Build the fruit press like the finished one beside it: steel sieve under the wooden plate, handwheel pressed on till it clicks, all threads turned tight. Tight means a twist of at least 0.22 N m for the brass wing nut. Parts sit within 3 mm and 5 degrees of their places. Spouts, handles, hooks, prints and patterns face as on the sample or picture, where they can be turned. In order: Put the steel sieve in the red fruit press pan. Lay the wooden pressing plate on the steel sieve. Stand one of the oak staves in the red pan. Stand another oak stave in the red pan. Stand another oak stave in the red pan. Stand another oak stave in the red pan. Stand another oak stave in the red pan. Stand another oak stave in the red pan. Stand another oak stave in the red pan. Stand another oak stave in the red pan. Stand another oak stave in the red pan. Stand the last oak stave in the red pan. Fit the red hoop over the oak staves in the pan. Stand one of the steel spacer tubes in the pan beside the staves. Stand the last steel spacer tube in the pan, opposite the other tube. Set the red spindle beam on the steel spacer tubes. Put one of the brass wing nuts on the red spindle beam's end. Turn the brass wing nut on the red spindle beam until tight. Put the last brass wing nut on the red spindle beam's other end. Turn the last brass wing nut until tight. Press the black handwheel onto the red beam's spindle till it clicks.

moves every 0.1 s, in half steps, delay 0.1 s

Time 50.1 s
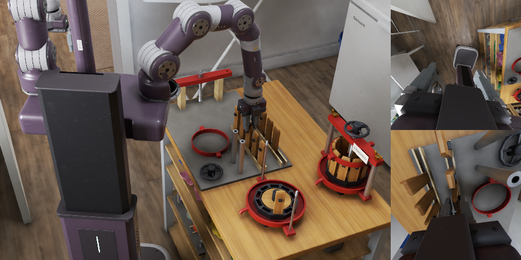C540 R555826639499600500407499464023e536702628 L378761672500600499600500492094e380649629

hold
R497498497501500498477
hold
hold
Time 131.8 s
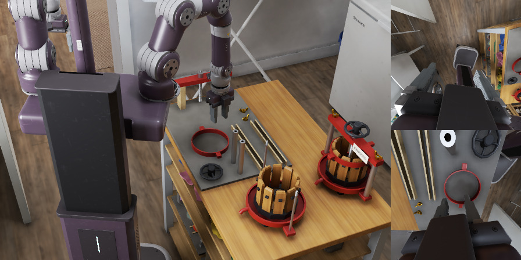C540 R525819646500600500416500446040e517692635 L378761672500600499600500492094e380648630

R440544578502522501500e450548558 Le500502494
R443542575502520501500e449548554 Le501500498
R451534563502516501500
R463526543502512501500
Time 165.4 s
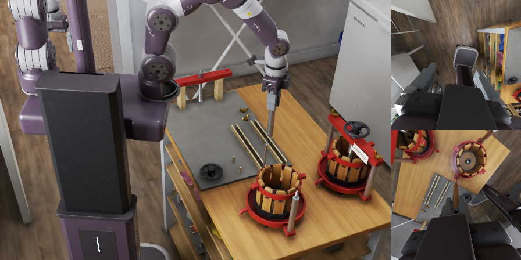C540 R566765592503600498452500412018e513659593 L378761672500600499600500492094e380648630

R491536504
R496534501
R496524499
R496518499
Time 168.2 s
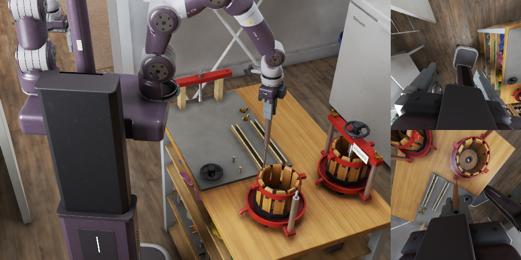C540 R564773593504600498452500412018e517663594 L378761672500600499600500492094e380648630

R498522499500464500500
R498518499500434500500
R498506499498408499500
R496502499498396501500
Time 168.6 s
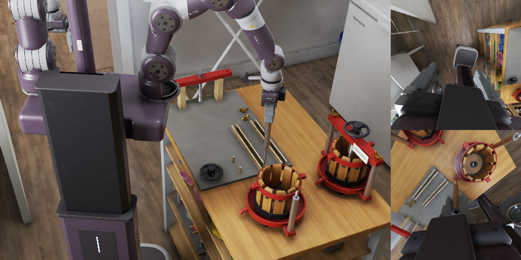C540 R564777593504600500486500401018e519664593 L378761672500600499600500492094e380648630

R496502501498400501500
R496512499500436500500
R496528499500476500500
R496552499
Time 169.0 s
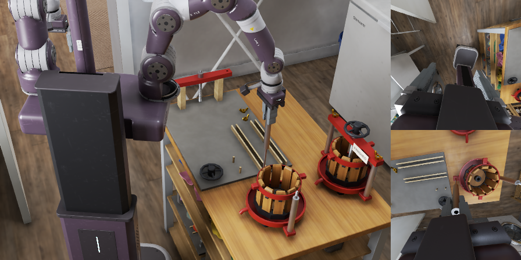C540 R564780593504600502542500409018e520665593 L378761672500600499600500492094e380648630

R498570499
R498580499499500502500
R496586499
R496586499
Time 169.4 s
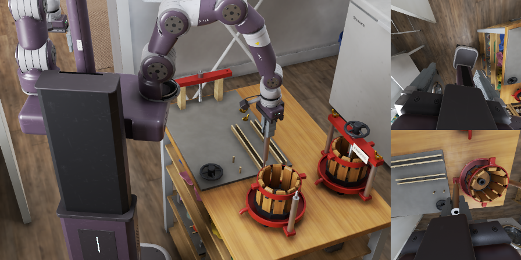C540 R565795593503600501542500409018e528674593 L378761672500600499600500492094e380648630

R494582498
R494570498
R494560498
R494542498
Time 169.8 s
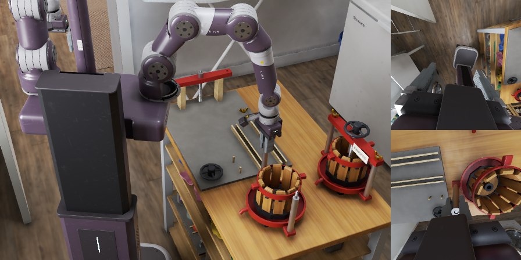C540 R565812593503600501542500409018e536688593 L379761672500600499600500492094e380648630

R494528498500500500524
R494512498
hold
hold
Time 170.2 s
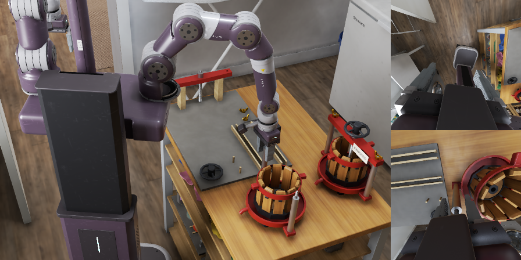C540 R564817593503600501543500410042e539694593 L378761672500600499600500492094e380648630

R498496499
R500484500
R498464499
R498434499
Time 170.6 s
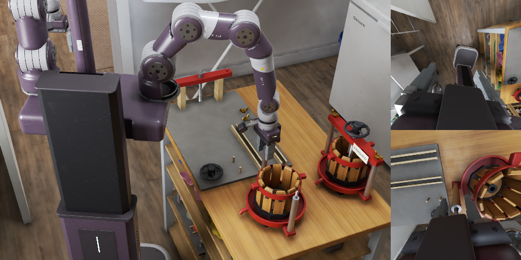C540 R564815593503600501543500409042e538693592 L379761672500600499600500492094e380648630

R496412501
R491404510500494500500
R485410523500488500500
R475428551499482502500
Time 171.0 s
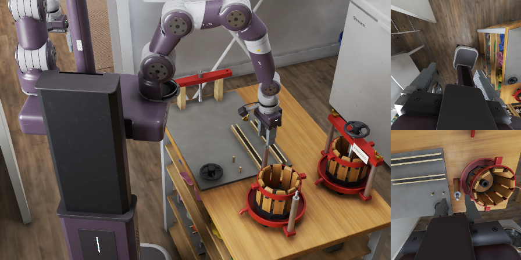C540 R563797594504600501545499411042e531679593 L378761672500600499600500492094e380648630

R463446577499478502500
R457464592500476500500
R453478597500472500500
R453490599499470502500
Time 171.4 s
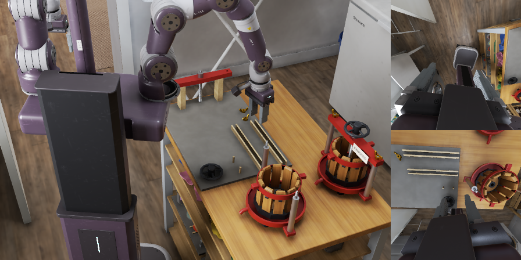C540 R556787610504600501559498419042e522669601 L378761672500600499600500492094e380648630

R453494599501468502504
R453498597501464502500
R454502595502462501500
R455504591500462500500
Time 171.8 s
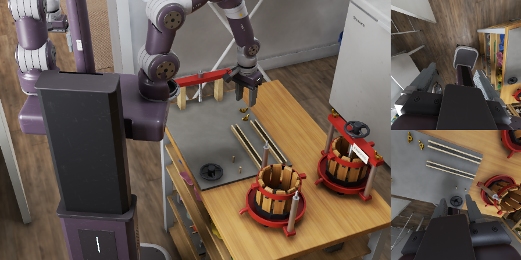C540 R547786631503600501576498436046e516668613 L378761672500600499600500492094e380648630

R457504585499462502500
R459504584501462502500
R460504582502462501500
R460504580500462500500
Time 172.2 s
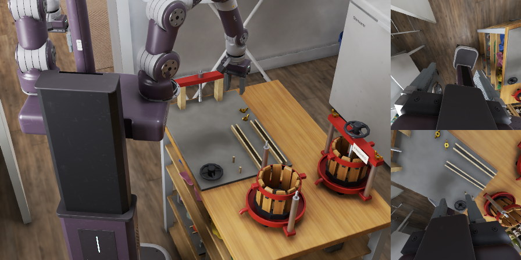C540 R539787649503600501591498459046e512669624 L378761672500600499600500492094e380648630

R460504580499462502500
R459504584501462502500
R459504586501462502500
R458504590500464500500
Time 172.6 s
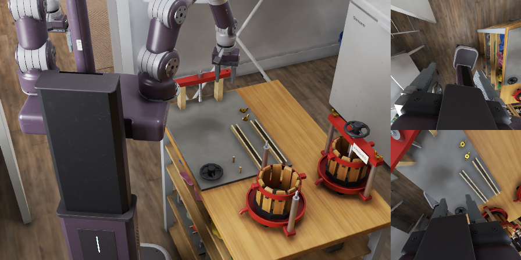C540 R531788666502600500599498485046e508672634 L378761672500600499600500492094e380648630

R455504593500464500500
R451504596501464502500
R451506596501466502500
R453506597502470501500
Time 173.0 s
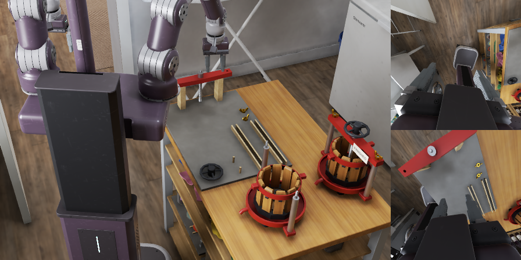C540 R522790686501600500599499511046e502677645 L378761672500600499600500492094e380648630

R453506597502474501500
R453504597499476502500
R456504589499478502500
R466504567502484501500
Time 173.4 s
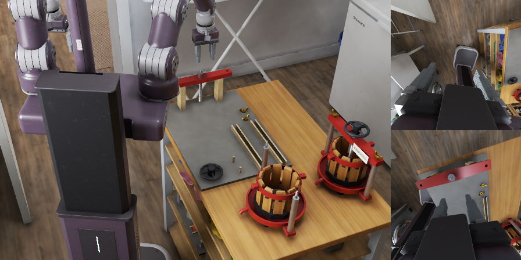C540 R513791706501600499596500529046e497686656 L378761672500600499600500492094e380648630

R477502543502490501500
R488500521
R494498505502498501500
R500498500
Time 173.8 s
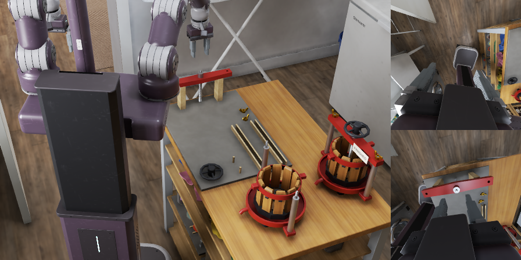C540 R508792715501600499594500535046e494692661 L378761672500600499600500492094e380648630

hold
hold
R499508498e499516498 L499510498e499510504
R499524498e499532498 L499526498e499526502
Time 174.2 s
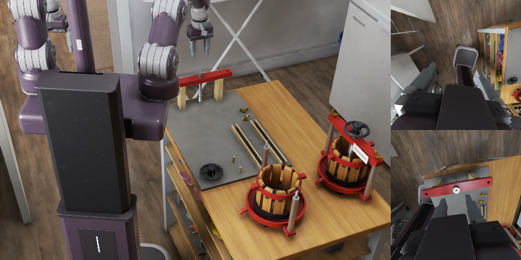C540 R509792715500600500594500535046e494692661 L378761672500600499600500492094e380648630

R499540498e500544500 L499540498e499542502
R501544498e499548502 L501544498e500546500
R501540498e500544500 L501538498e501544498
R499526498e500530500 L501526498e501530498
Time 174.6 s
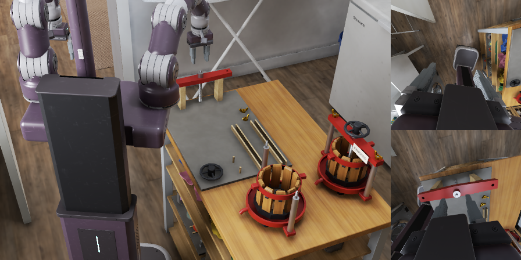C540 R509801715500600499594500535046e494700661 L378770672500600499600500492094e380656630

L499510498
hold
hold
R501500498
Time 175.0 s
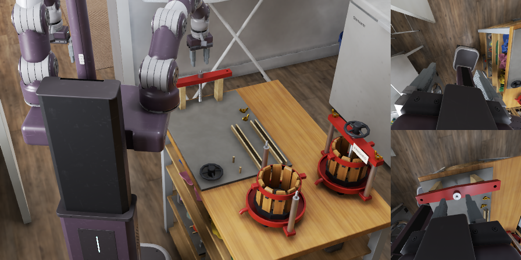C540 R508803715500600500594500535046e494704661 L378772672500600499600500492094e380659630

hold
R501504496
R502514492
R505528489500498500500
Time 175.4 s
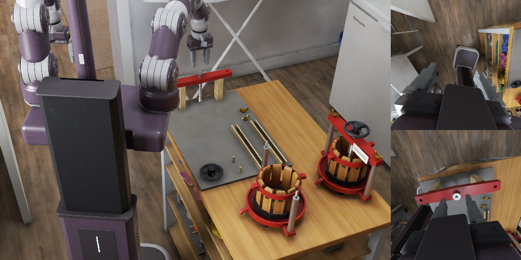C540 R509804715500600500594500535046e494704661 L378773672500600499600500492094e380659630

R505546489
R504556493
R502548494502500501500
R501532496502500501489
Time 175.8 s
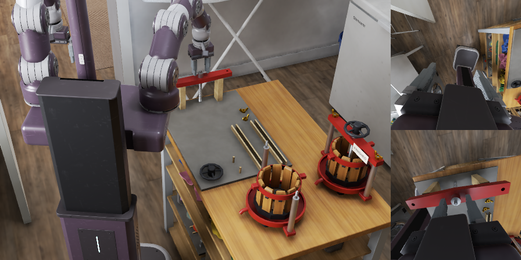C540 R510814713500600499593500536046e495710662 L378773672500600499600500492094e380659630

R501514498
hold
hold
R499498498500500500465
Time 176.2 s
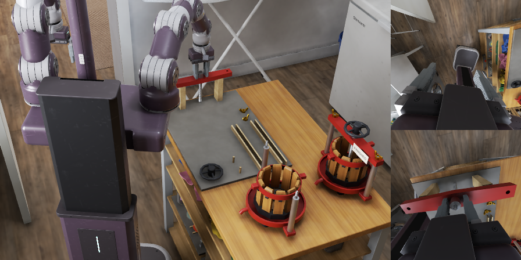C540 R510817713500600500593500536035e496713663 L378773672500600499600500492094e380659630

hold
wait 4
R499494498
R499480498
R501464490500502500500
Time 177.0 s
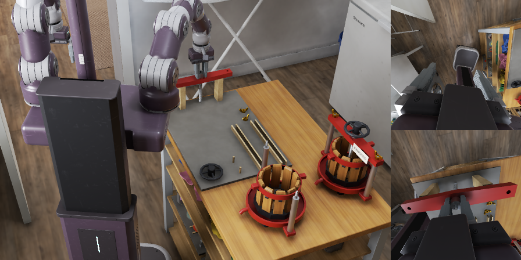C540 R510817713500600500593500536024e496713663 L378773672500600499600500492094e380659630

R507446469502508499500
R513436439502514499500
R519440414500518500500
R522454400498520501500
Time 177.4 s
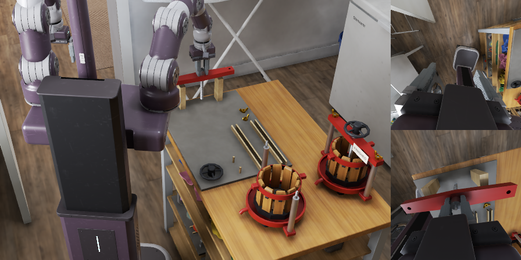C540 R512809707501600501595499531024e496703658 L378773672500600499600500492094e380659630

R526466395498522501500
R528470396500524500500
R530470394500526500500
R530468394498528501500
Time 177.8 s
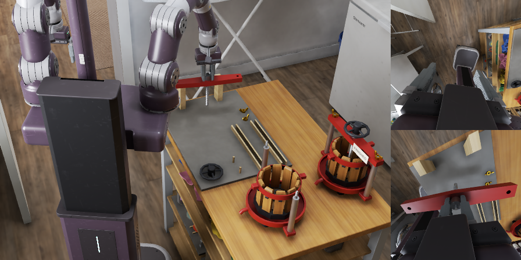C540 R517803686501600501599499515024e499690646 L378773672500600499600500492094e380659630

R530468394498530501500
R532468395500532500500
R534470395500534500500
R534470397498536499500
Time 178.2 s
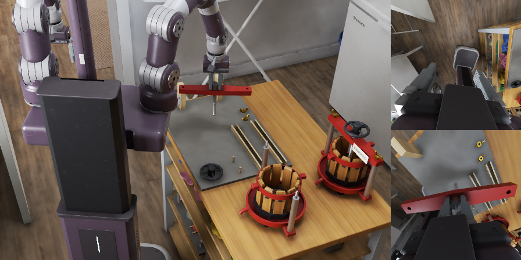C540 R524798664500600501600500493024e503681632 L378773672500600499600500492094e380659630

R534470402498538499500
R533470406500538500500
R535472406500538500500
R535472406500536500500
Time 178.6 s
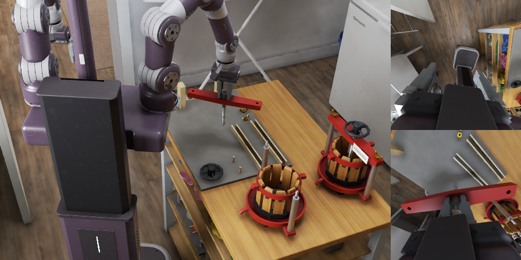C540 R531793643500600500594500466024e505675619 L378773672500600499600500492094e380659630

R537472409500536500500
R539470409500538500500
R542470406498538499500
R544470404498536499500
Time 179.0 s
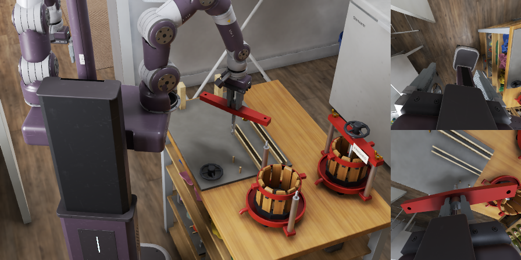C540 R539789624500600501581501442024e507671608 L378773672500600499600500492094e380660630

R545470403498536499500
R547468401501534498500
R549468402501532498500
R551470402498530499500
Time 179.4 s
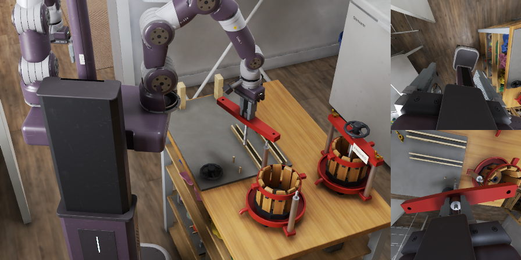C540 R549784604500600501563501422024e509670598 L378772672500600499600500492094e380660630

R553470403498530499500
R553472403499526498500
R555478403499524498500
R554486405499522498500
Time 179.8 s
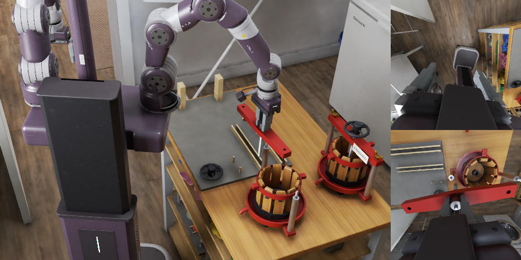C540 R560779584499600501545501411024e513671589 L379772672500600499600500492094e380660630

R552502413499520498500
R544516427499516498500
R528524454498512499500
R512522479498508499500
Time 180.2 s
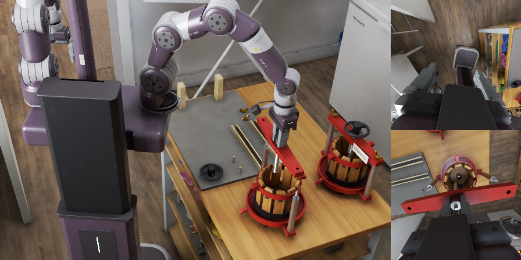C540 R571781566500600501531501405024e522677580 L378772672500600499600500492094e380660630

R502508494
R498494499
hold
hold
